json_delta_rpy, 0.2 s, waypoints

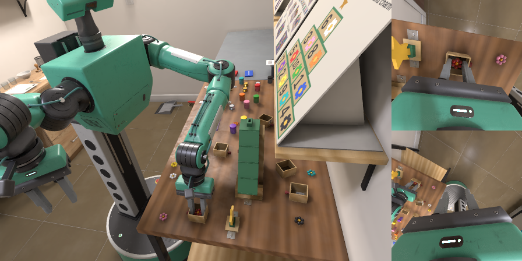R 333 -483 317, 0 0 -100, -65 -76 0, 41. L 502 -238 28, 4 -20 -98, -99 -16 -1, 27. Base. Camera 781 -629 697, -41 69 -59, 90 41 -14

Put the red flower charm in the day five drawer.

{"right": {"position": {"x": -0.1, "y": -0.2, "z": -0.3}, "rotation": {"roll": 0.2, "pitch": -0.1, "yaw": 0.3}}, "left": {"position": {"x": -1.1, "y": -0.5, "z": -2.1}, "rotation": {"roll": 0.0, "pitch": -0.2, "yaw": -0.3}, "grip": 0.30}, "base": {"forward": 0.5, "left": 0.0, "turn_left": 0.0}}
